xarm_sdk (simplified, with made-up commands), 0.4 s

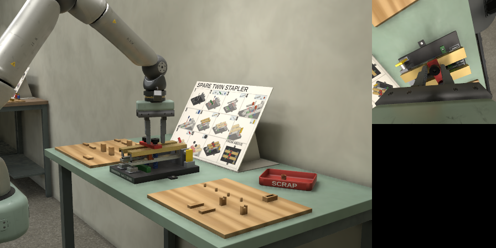R 567 83 112, 0 0 -100, -94 35 0, 34. Base. Camera -118 -1070 373, 56 81 -16, 82 -57 0
arm.set_servo_cartesian([567.2, 83.0, 112.3, -180.0, -0.2, -110.3])
arm.set_gripper_position(262)
base.move(0.0, 0.0, 0.0)

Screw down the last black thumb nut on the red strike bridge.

arm.set_servo_cartesian([567.2, 83.1, 112.3, -179.9, -0.2, -55.4])
